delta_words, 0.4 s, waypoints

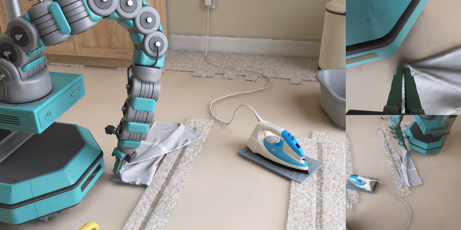R -245 840 1152, -37 88 30, 62 0 78, 4. Camera 885, -3 48 88, 100 5 0

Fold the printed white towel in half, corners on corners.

R left 7 down 20 away 1 tipaway 0 open 26
